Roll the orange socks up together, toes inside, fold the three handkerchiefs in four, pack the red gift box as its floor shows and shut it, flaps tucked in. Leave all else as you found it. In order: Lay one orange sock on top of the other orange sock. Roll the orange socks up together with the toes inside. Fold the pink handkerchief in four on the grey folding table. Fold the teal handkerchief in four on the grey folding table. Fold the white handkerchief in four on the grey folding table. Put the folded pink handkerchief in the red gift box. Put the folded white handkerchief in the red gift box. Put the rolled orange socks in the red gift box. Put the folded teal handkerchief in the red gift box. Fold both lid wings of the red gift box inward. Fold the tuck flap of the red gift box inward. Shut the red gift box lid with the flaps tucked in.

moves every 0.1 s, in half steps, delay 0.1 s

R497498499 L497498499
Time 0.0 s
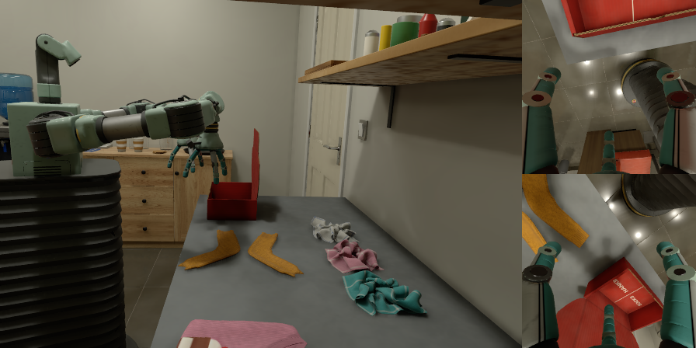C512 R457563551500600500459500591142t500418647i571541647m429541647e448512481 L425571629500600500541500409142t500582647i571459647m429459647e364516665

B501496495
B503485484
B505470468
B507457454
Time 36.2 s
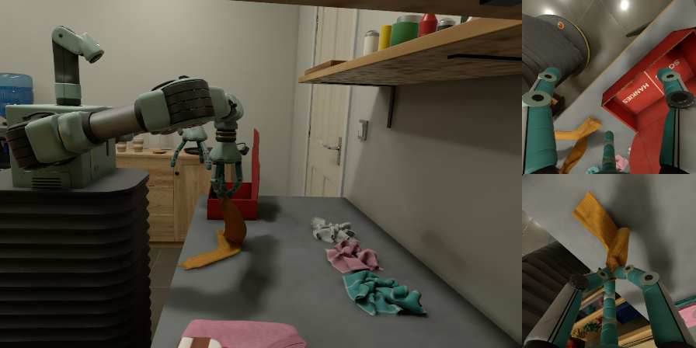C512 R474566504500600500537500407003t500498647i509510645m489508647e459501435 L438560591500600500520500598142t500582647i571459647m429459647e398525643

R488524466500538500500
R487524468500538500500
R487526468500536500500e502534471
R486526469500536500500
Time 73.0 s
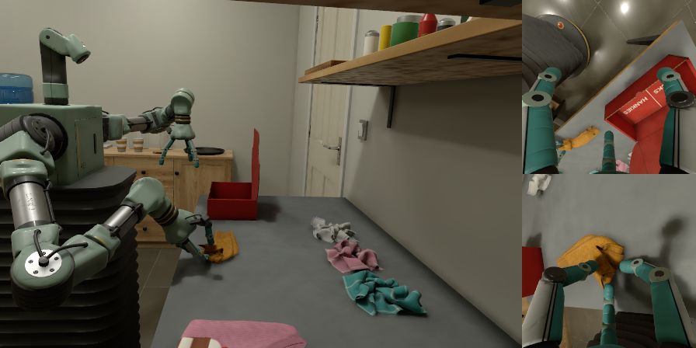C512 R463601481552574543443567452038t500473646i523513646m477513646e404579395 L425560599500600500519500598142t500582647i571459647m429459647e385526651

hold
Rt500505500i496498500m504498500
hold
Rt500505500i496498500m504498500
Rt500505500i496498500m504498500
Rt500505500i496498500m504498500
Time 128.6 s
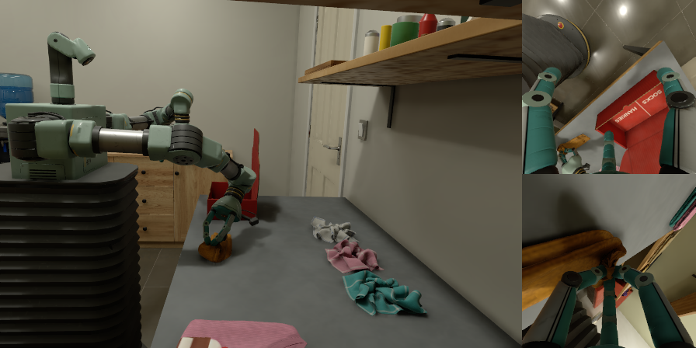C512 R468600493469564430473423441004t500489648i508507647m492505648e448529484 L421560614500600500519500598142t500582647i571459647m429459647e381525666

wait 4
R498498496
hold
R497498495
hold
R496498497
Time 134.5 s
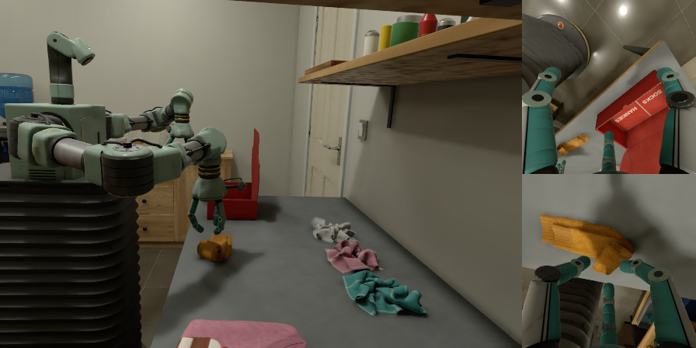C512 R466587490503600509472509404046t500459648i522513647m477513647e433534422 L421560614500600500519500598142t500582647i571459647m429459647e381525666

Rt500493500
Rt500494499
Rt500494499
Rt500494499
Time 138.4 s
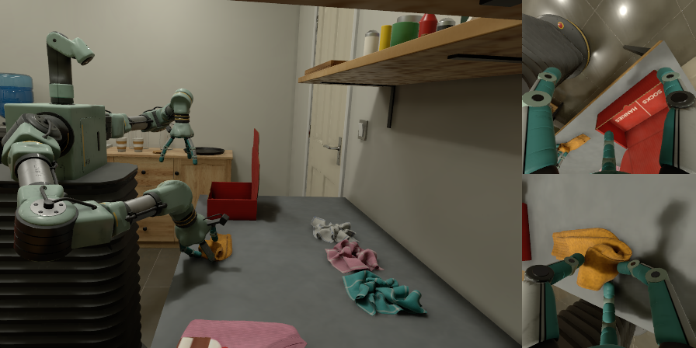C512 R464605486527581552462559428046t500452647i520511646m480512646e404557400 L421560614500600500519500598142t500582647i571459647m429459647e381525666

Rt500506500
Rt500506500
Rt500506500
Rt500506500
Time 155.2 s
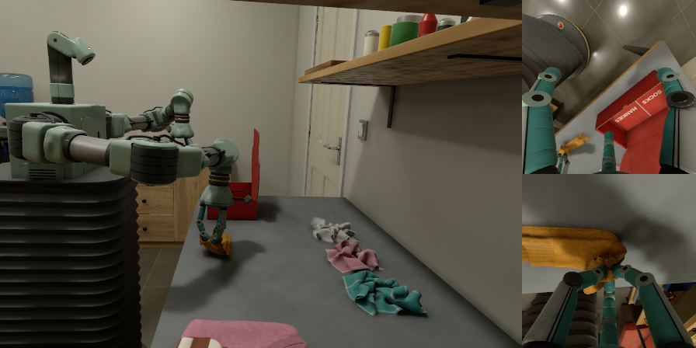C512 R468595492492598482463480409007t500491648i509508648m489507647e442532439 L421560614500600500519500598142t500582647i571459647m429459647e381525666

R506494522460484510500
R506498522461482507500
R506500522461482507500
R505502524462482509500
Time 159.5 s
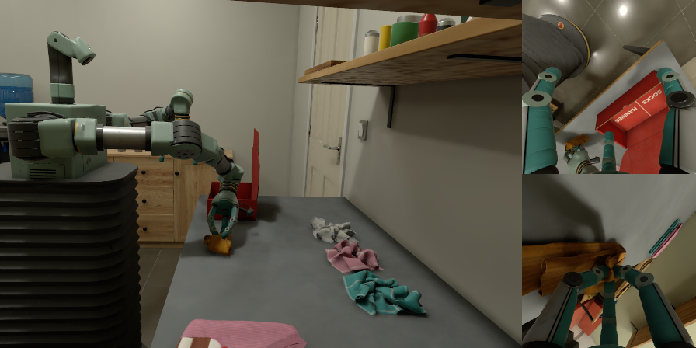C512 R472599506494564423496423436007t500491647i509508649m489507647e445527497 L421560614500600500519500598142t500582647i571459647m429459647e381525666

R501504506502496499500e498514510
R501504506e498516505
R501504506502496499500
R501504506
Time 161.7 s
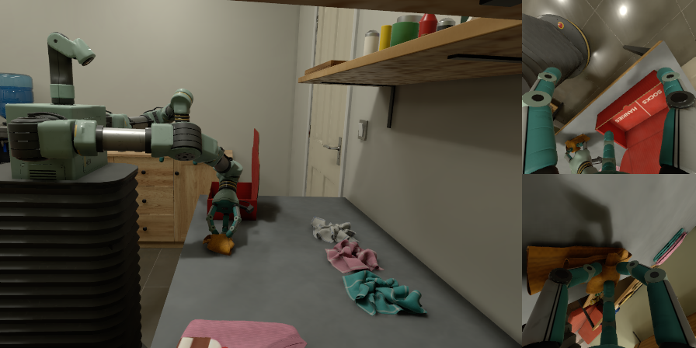C512 R473601510498571429497429429025t500480646i518510646m482510646e446528495 L421560614500600500519500598142t500582647i571459647m429459647e381525666

R498498510509500500500t500503499i495497498m505497498
R497500508511500499500t500507497i491495496m509495496
R497500508m509495496
R498500505508500498500t500497501i503502502m497502502
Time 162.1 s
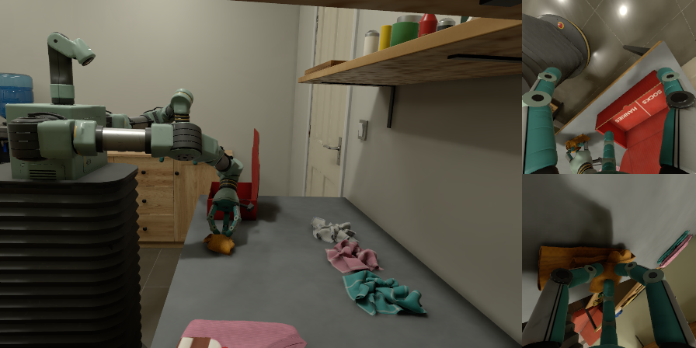C512 R473601512498573432497432427020t500481646i515509645m484509645e446528494 L421560614500600500519500598142t500582647i571459647m429459647e381525666

R497498504
hold
Rm497502501
hold
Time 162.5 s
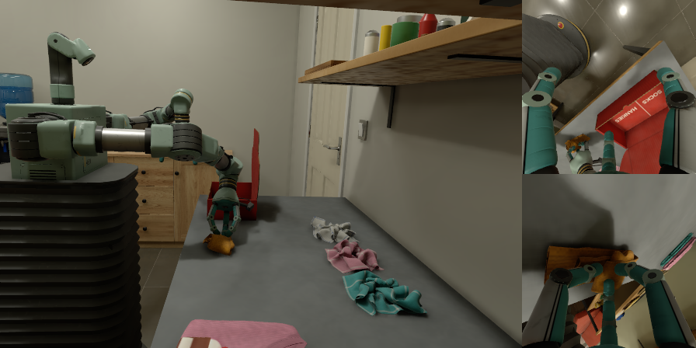C512 R473601513498576435497435424020t500481646i515509646m485509646e446528493 L421560614500600500519500598142t500582647i571459647m429459647e381525666

Ri501500500
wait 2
R499492498506500499500t500491500i508505500m492504500
R499484498512500501500t500487500i512507500m489506500
R500474500521500501500i510506500m490506500
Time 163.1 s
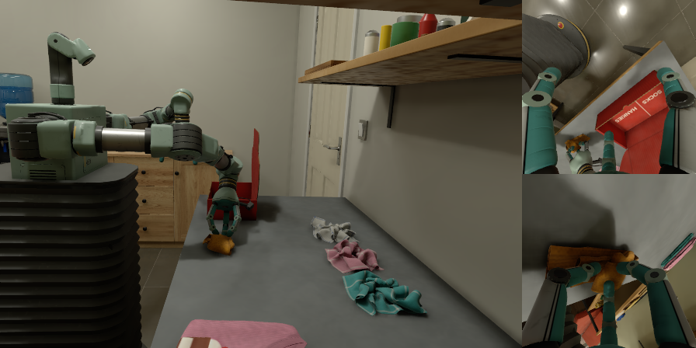C512 R473601513498577436497436423032t500475646i520512646m480512646e446528492 L421560614500600500519500598142t500582647i571459647m429459647e381525666

R497464499529500500500
R498458496538500500500
R497456495544500499500
R499458489547500500500
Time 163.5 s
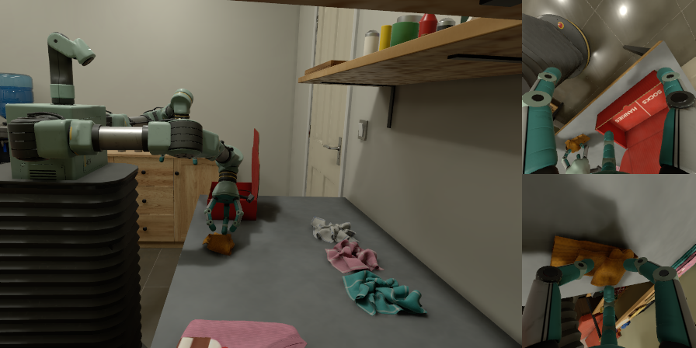C512 R473596514498586449497449414049t500467646i528516646m472516647e448525484 L421560614500600500519500598142t500582647i571459647m429459647e381525666

R499460483548500499500
R497462475548500499500e497512385
R496464469548498499500e490522381
R497468460548498499500e483528375
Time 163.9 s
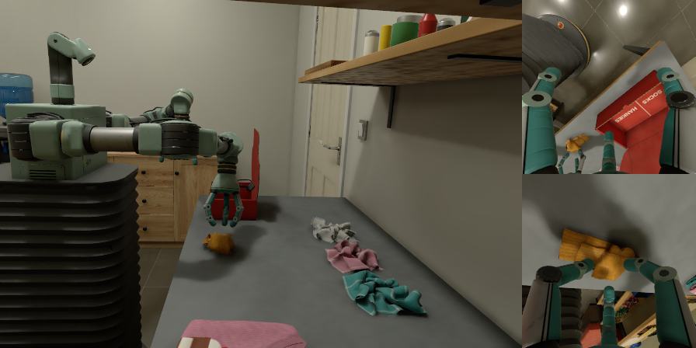C512 R474592513498595469497469405050t500467646i528516646m472517647e448524466 L421560614500600500519500598142t500582647i571459647m429459647e381526666

R497470455546498498500e474530375
R498476453543498497500e471534386 Le504504500
R498480454539498497500
R497486460530498499500
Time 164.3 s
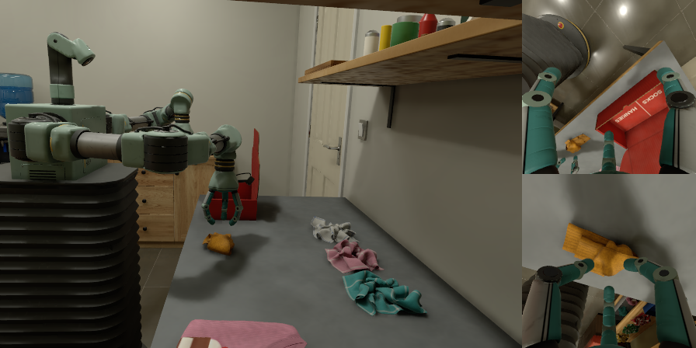C512 R473587507499600496499496400050t500467646i528516646m472517647e445528447 L421560614500600500519500598142t500582647i571459647m429459647e381526666

R498490468524498500500
R497494479
hold
hold
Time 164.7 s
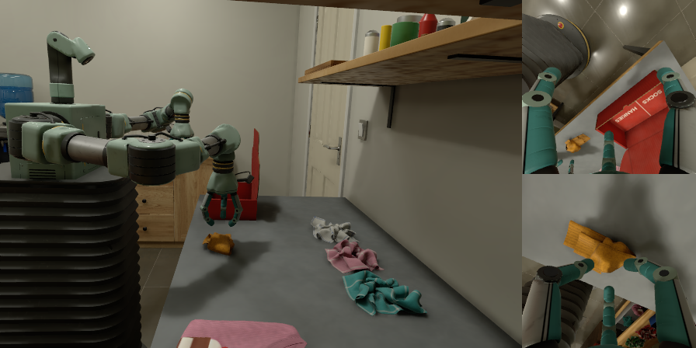C512 R473586502500600508499508400050t500467646i528516646m472517647e441532436 L421560614500600500519500598142t500582647i571459647m429459647e381526666

hold
hold
R498498492504502498500t500501500i498499500m502499500
R498498486510504498500t500504499i494496498m506496498
R497500475517506499500t500501500i499499500m501499500
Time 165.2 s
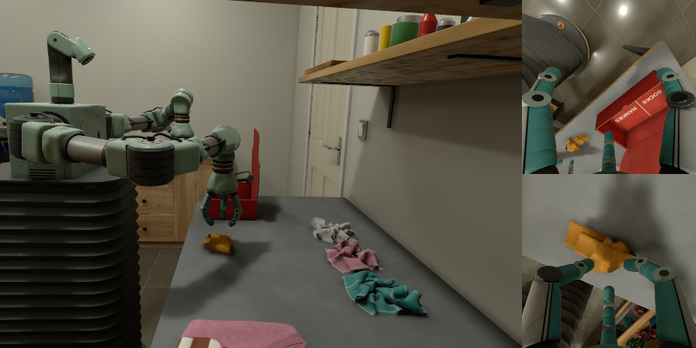C512 R473586502500600509500509400049t500467646i528516646m472516647e440532435 L421560614500600500519500598142t500582647i571459647m429459647e381526666

R496504469524510500500t500504500i495497499m505497499
R497508461530512499500t500500501i500500501m500500501
R498512459536514496500i502501501m498501501
R497516461540516497500
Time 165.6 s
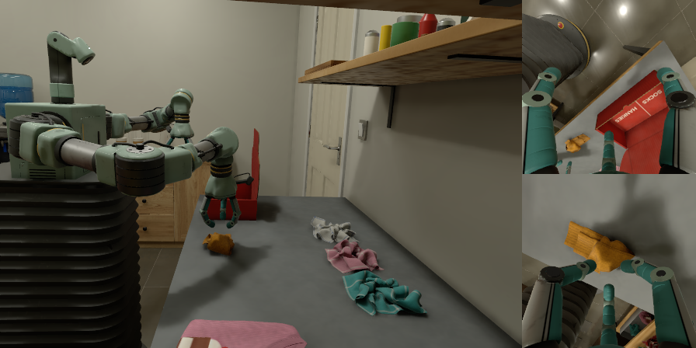C512 R473586499501598520495520402040t500471646i524514646m476514646e436537427 L421560614500600500519500598142t500582647i571459647m429459647e381526666

R495522467542518496500t500499500
R495528476541518494500
R494532483539520493500
R494536487534518493500
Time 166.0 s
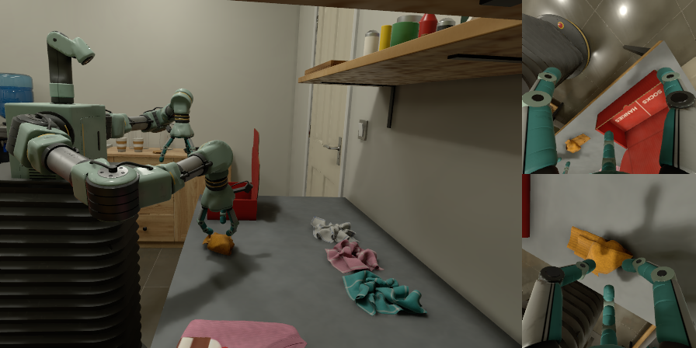C512 R473590494506591540488541409045t500469647i527515647m473515647e426546416 L421560614500600500519500598142t500582647i571459647m429459647e381526666

R494540492531516494500
R496542495524512495500
R496542497518508496500
R497542499514504496500
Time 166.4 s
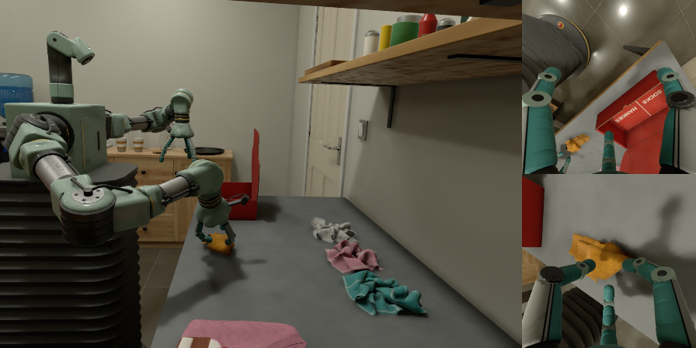C512 R473596493513583554481556419046t500469647i527515647m473515647e417555410 L421560614500600500519500598142t500582647i571459647m429459647e381526666

R498540501510502498500
R502534508
R502524514
R502514519502500499500
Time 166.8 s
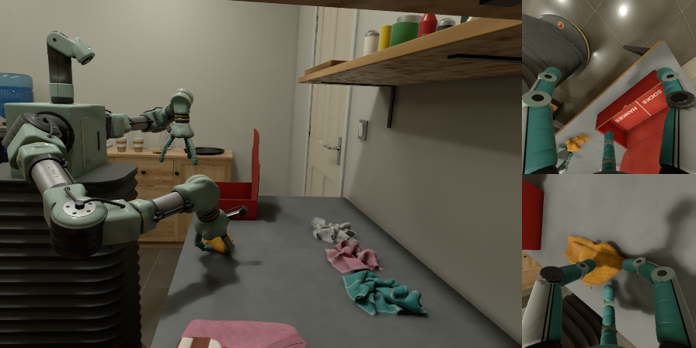C512 R473602493515579559481561423046t500469647i527515647m473515647e414560409 L421560614500600500519500598142t500582647i571459647m429459647e381526666

R501506517
R501502513
hold
Ri500501500
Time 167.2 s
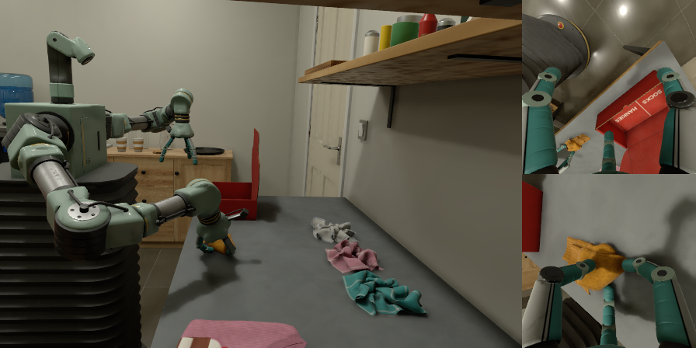C512 R473604496515579560481562423045t500469647i527515647m473515647e415562411 L421560614500600500519500598142t500582647i571459647m429459647e381526666

R498498501
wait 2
R498498501t500501500m501499500
Rt500505500i496498500m505497500
R499500503
Rt500505500m505497500
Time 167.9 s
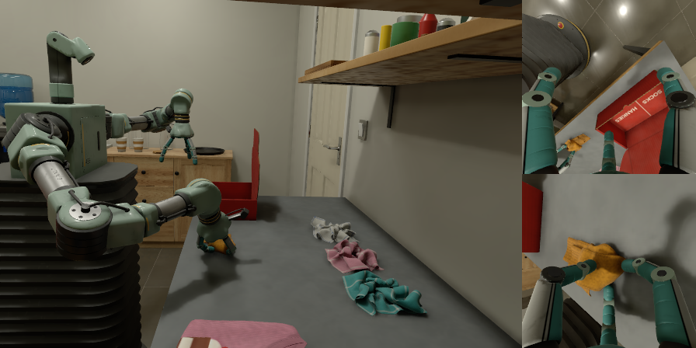C512 R474604496515579560481562423041t500472647i525514646m476514647e415562411 L421560614500600500519500598142t500582647i571459647m429459647e381526666

R497500504t500505500i496498500m505497500
R497498504t500505500i496498500m505497500
R497498504t500505500m505497500
R499500503t500505500i496498500m505497499
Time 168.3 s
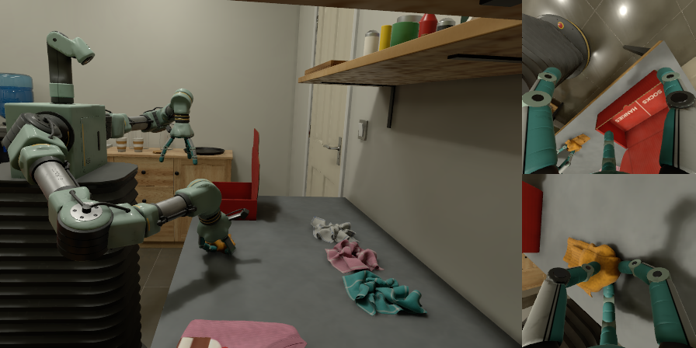C512 R474604497515579560481562424029t500478647i521512646m481511647e415562411 L421560614500600500519500598142t500582647i571459647m429459647e381526666

R500500504t500505500i496498500m505497499
Rt500505500i496498500m505497500
Rt500505500i496498500
R499498503t500505500i496498500m505498500
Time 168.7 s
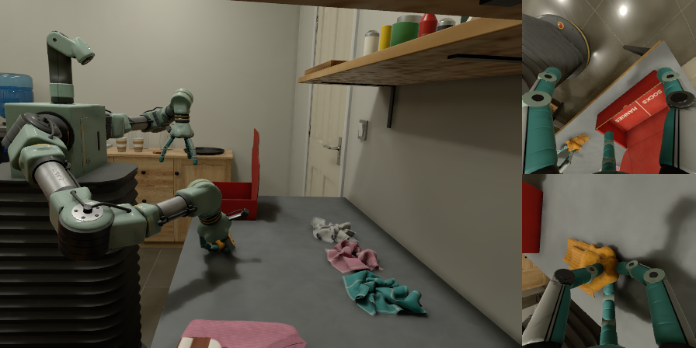C512 R474605498515579560481562424020t500482647i518510647m485508647e416562412 L421560614500600500519500598142t500582647i571459647m429459647e381526666

R499500503t500506500i495498500m506497500
R498500505t500506499i495497499m506497499
Rt500507499i494497499m506496499
R498500505t500507499m507496499
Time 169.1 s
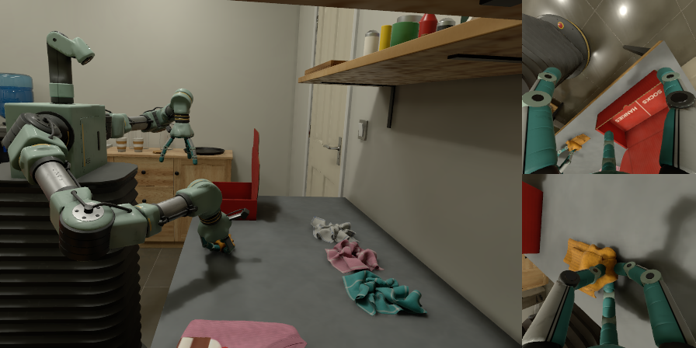C512 R474605498515579560481562424013t500487648i515509647m489507648e416562412 L421560614500600500519500598142t500582647i571459647m429459647e381526666

R500500504501500502500t500502499i494497500m503498499
Ri496498499m503498498
R500502504t500508497i494496497m509494495
Rt500512495i490494494m514492493
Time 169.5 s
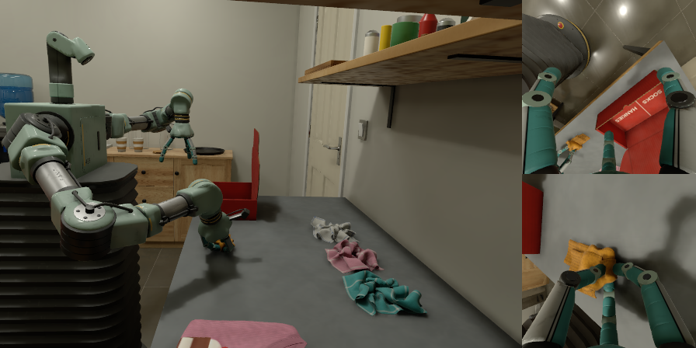C512 R474605499515579560481562424011t500487648i513507648m489506649e416562413 L421560614500600500519500598142t500582647i571459647m429459647e381526666

Rt500514493i487493492m517490490
Rm516490491
Rt500513494
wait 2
R498496501496498500500
R498492501490498502500
R497486504480496505500
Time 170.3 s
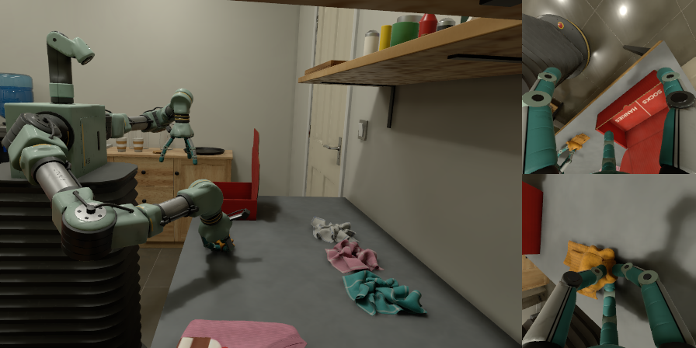C512 R474605499514579560481561424008t500489648i512507647m491507648e417563413 L421560614500600500519500598142t500582647i571459647m429459647e381526666

R498480505472496506500
R499476507466494507500
R500472509461492507500
R500472509460492508500
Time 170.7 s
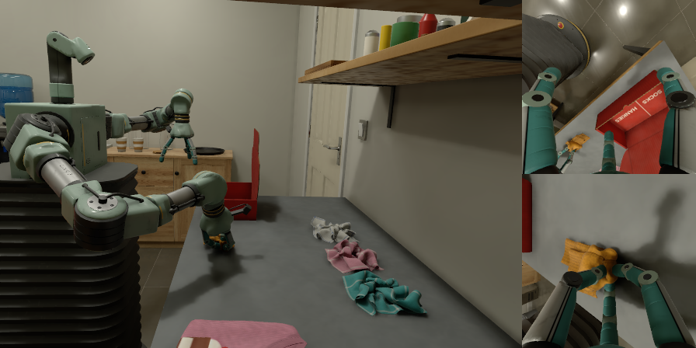C512 R474604499511585552481553417008t500489648i512507647m491507648e422558416 L421560614500600500519500598142t500582647i571459647m429459647e381526666

R501472511457492507500
R501474511456492505500
R499474512456490505500
R500474513456490505500
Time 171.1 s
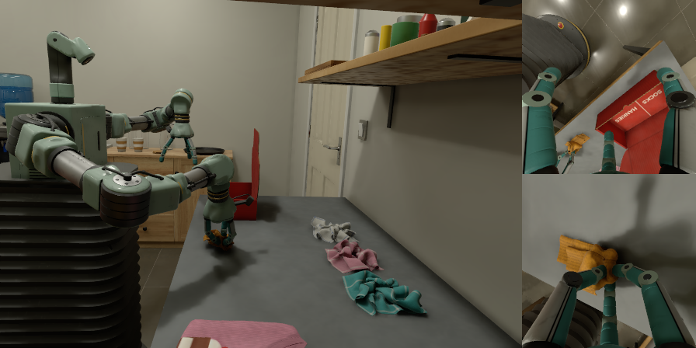C512 R474600501505595530483531406008t500490648i511507647m491507649e432549424 L421560614500600500519500598142t500582647i571459647m429459647e381526666

R498474514455490503500
R499476516455490503500
R498476519455488503500
R499478521457488503500
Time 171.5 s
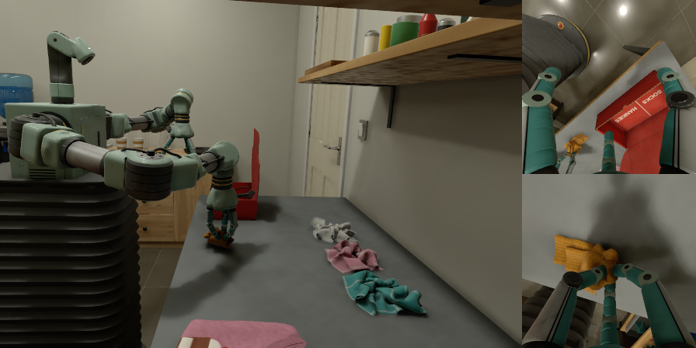C512 R474597502502600507488507401008t500490648i511507647m491507649e440538436 L421560614500600500519500598142t500582647i571459647m429459647e381526666

R497478521457488503500
R496482524457488503500
R496486524457488503500
R496490524457488503500e519466611
